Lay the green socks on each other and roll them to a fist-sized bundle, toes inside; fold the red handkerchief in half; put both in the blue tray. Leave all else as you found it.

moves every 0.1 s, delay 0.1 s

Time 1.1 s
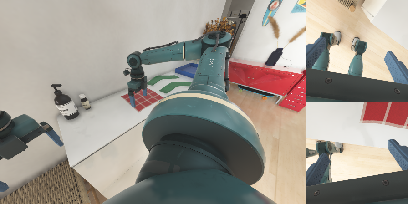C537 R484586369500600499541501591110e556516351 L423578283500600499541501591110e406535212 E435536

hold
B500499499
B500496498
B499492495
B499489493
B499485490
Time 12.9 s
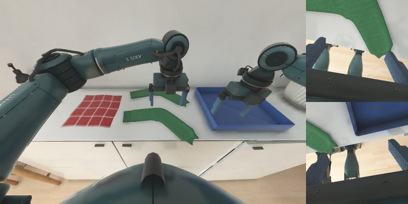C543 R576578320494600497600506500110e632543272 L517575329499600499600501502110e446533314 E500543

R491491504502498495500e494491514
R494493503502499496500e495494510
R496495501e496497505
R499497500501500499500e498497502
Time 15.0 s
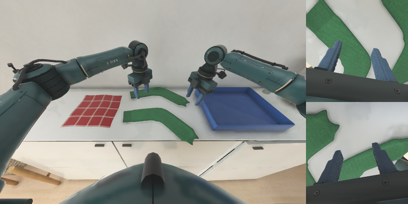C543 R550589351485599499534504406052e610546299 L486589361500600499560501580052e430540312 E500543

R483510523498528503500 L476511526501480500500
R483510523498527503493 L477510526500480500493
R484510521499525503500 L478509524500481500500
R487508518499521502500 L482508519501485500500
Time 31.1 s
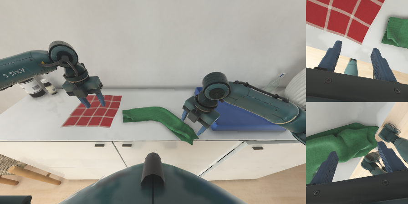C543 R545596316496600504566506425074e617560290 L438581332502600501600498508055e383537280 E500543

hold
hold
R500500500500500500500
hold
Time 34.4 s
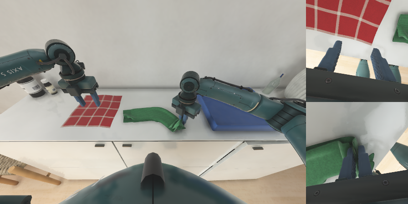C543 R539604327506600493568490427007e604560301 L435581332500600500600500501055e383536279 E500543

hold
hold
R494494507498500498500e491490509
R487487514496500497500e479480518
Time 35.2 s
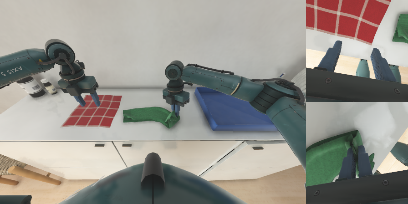C543 R528599337519596481569474432007e585546312 L435581332500600500600500501055e383536279 E500543

R476508523488492488500e431484515
R479511521489493488500e428493508
R484514517491495489500e434501500
R487517514493498491506e439512494
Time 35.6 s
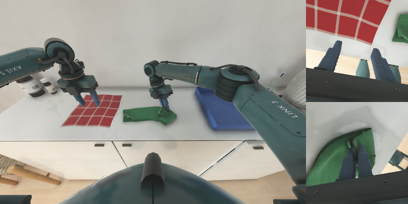C543 R519603346538587469568451445007e555542315 L435581332500600500600500501055e383536279 E500543

R492514508496500495500e460513494
R497506503498500498518
R501499501
R500496500501499500520
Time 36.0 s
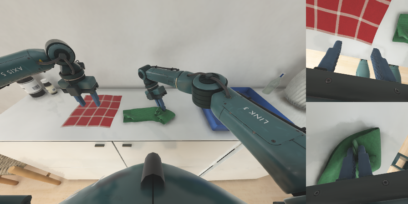C543 R517606349542584465565445448017e544546313 L435581332500600500600500501055e383536279 E500543

R495485504
R489473510501500501507
R491474507502500503500
R500482500505500506500
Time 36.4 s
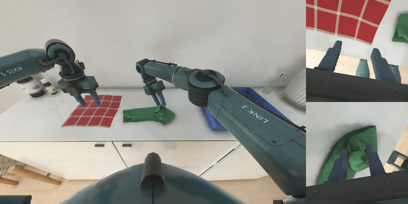C543 R514597351541585467567448447033e541542313 L435581332500600500600500501055e383536279 E500543

R508487495506499508500e546478509
R509487493506499508500e544475504
R507488492506500508500e539479501
R510488490507500510506
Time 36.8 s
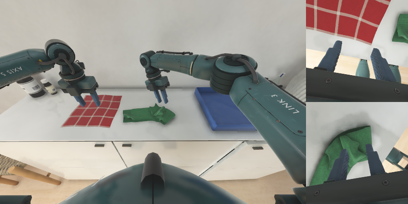C543 R517592349531592476573461443033e559532315 L435581332500600500600500501055e383537279 E500543

R518486486509500512500
R524485482511499514500
R529486480510496514504 L503500500501503502500
R537490480507490511500 L509501500502509504500
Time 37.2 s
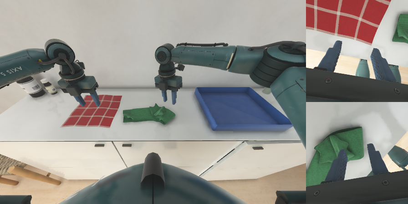C543 R527585341512599491580485442043e587526310 L436581332499600500600501500055e384536280 E500543

R543493481504485507503e557498473 L522503500502514506500
R545494483501483504500e548498472 L538505499502516507500
R542496486500484503500 L549506499502516507500
R537497490500486502500 L553506498502514506500
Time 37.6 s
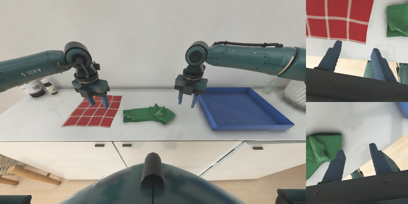C543 R545583334505600497592495461046e609526299 L450583332490599505597511477055e392536291 E500543

R531498493500488501504 L552506498502512505500
R528498495500490501500 L552507498502511504500e542495530
R526499497500491501500 L553507499502510504500
R525499498500491501500 L553506499501508504500
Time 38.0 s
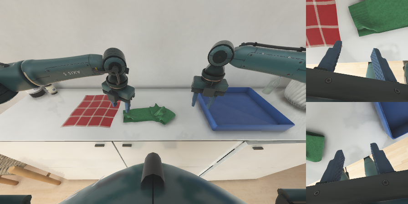C543 R558582332503600499597497477050e619528290 L473586332483598510590519462055e411534305 E500543

R523499499500492501500 L552507498501508503500
R521499500500492501500 L552507498501508503500
R520500500500492500504 L553506498501508503500
R520500501500493500500 L554506498501507502500
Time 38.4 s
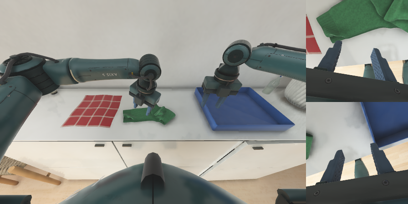C543 R567581332501600499599499489053e624530284 L496589332479597513584524452055e434534313 E500543

R520500503500494501500 L553507499502507502500
R519499504501493501500 L552507499502507502500
R516500503501494501500 L547506498501506502500
R513500503500495501500 L539504499501505502500
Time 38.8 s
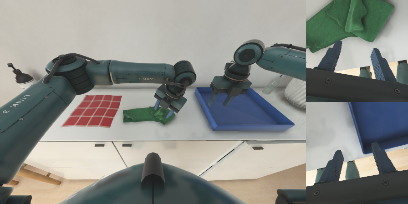C543 R575581334500600500600500499054e628532279 L518592331477596516578528444055e457535314 E500543

R508500502500497500500 L526503500501503501500
R504500501 L511501500
hold
hold
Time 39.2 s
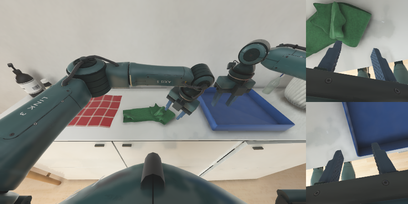C543 R578581334500600500600500502054e628532278 L525592331476595518576530442055e464535312 E500543

hold
L499510506501504501500
L498521511502509502500
L497529512502511502500
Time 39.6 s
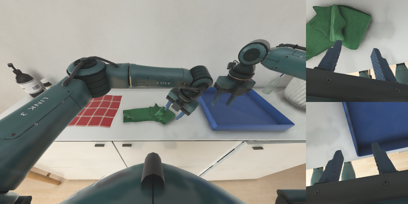C543 R578581334500600500600500501054e628532278 L525597334476595521572532438055e464537313 E500543

L496532511502510502496
L495528510501506502500
L493520509501502501487
L492510508
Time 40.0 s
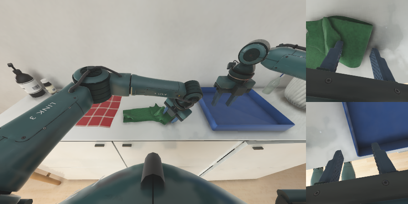C543 R578581334500600500600500501054e628532278 L522608338476594525565535432042e463542313 E500543

L492504508500501499486
L495503506500500500500
L500502500500500500490
L502502498500500500490
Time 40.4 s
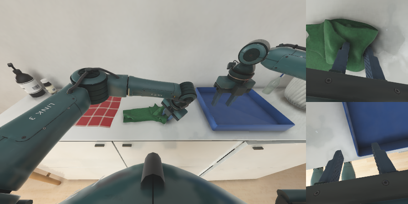C543 R578581334500600500600500501054e628532278 L520609340476594525565534432023e461542313 E500543

L501500498499499499490
L497492498496494495491
L492483497493489489493
L489478498491485486495
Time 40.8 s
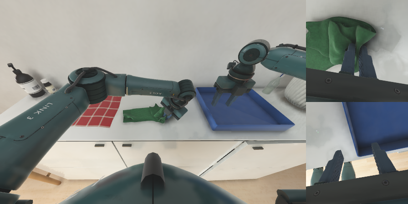C543 R578581334500600500600500501054e628532278 L520607339480596520570528435007e460542313 E500543

L488478498490483485500
L489482498489482484500
L489486499489483484500
L489491500490483483500
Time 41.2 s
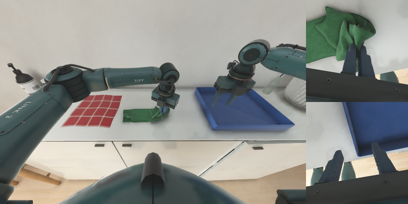C543 R578581334500600500600500501054e628532278 L515599338501600503588501453006e445542314 E500543

L489496502491482483500
L489500507494481483500
L488503511496481483500
L487506514497481482500
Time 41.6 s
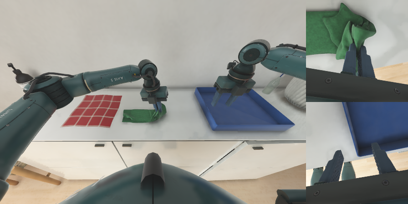C543 R578581334500600500600500501054e628532278 L509598340529596497594470483006e426550310 E500543

L486507515498481482500
L485510512498483482500
L486512508498486482500
L487516503500491483500
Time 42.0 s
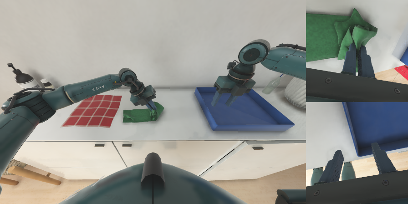C543 R578581334500600500600500501054e628532278 L503602345554584505584446507006e411559302 E500543

L489518500501497487510
L493512499501500493507
L498503500500500497513
L501497500
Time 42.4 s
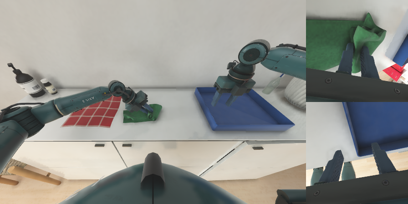C543 R578581334500600500600500501054e628532278 L500607345564576507576435509018e405565296 E500543

L498493500
L489482499
L484472498
L500465502
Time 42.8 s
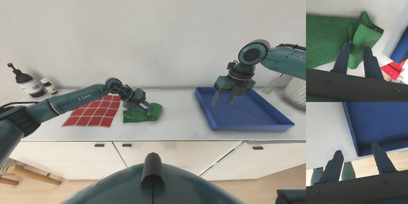C543 R578581334500600500600500501054e628532278 L496599345564576508576435509025e402562295 E500543

L520466506500501503507
L526478506501504512500
L519493503502508521512
L514500501503509526500
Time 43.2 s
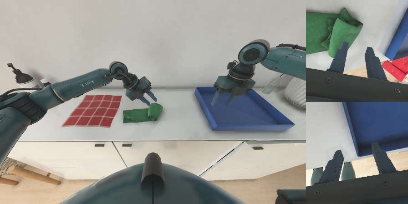C543 R578581334500600500600500501054e628532278 L504590347551586505586449503038e413553305 E500543

L512501500503509527505
L511501499503509527500
L509502499503510526506
L508502498503510526500
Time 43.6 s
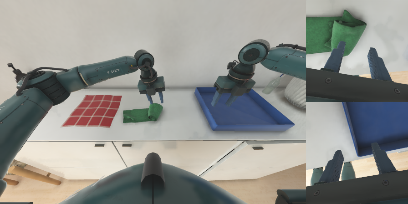C543 R578581334500600500600500501054e628532278 L509590347514599503598486488049e434542313 E500543

L506502498503509527506
L505503497503509527500
L504503496502509525500
L502502497502505515500
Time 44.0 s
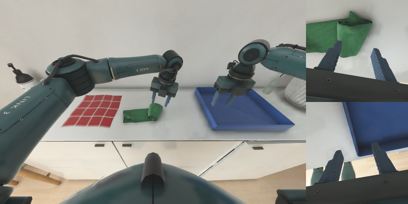C543 R578581334500600500600500501054e628532278 L511591346475597507593526475055e455535314 E500543

hold
L499500500500500500500
hold
L501502500500501500500
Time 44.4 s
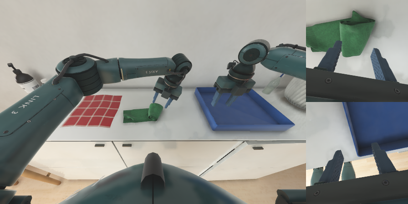C543 R578581334500600500600500501054e628532278 L511591345471596508592530474055e457535313 E500543

L499511497500505501500
L497521493501509502500
L496530493501511503500
L496534495501511503496
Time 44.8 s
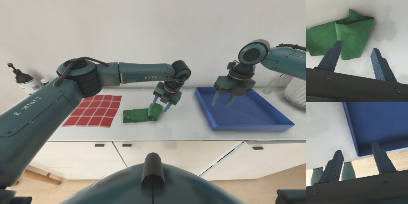C543 R578581334500600500600500501054e628532278 L510599343470595512587533464055e456538314 E500543

L493529500501507502500
L490520504501503501489
L489511505
L490505505500500500486
